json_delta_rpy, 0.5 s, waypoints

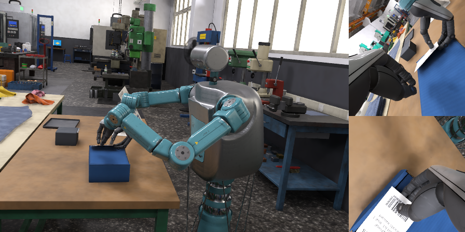R 526 -93 101, 69 -2 -72, -72 1 -69, 8, tips 16 36 123, 21 58 124, 4 59 125. L 595 51 154, 23 -26 -94, -17 94 -30, 0, tips 15 -39 125, 21 -54 126, 4 -52 126. Base. Camera 713 1450 577, -29 -94 -20, -96 27 9

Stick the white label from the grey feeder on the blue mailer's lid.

{"right": {"position": {"x": 0.5, "y": 0.0, "z": -0.7}, "rotation": {"roll": 0.0, "pitch": -0.1, "yaw": 0.0}, "grip": 0.06, "thumb": {"thumb_x": 0.0, "thumb_y": 1.0, "thumb_z": 0.0}, "index": {"index_x": 0.0, "index_y": -1.4, "index_z": 0.0}, "middle": {"middle_x": 0.0, "middle_y": 0.4, "middle_z": 0.3}}, "left": {"position": {"x": 0.2, "y": -0.1, "z": -0.3}, "thumb": {"thumb_x": 1.1, "thumb_y": -6.4, "thumb_z": -1.9}, "index": {"index_x": -1.0, "index_y": 6.7, "index_z": -1.9}, "middle": {"middle_x": 0.0, "middle_y": 2.4, "middle_z": -1.5}}, "base": {"forward": 0.1, "left": -0.2, "turn_left": 0.0}}
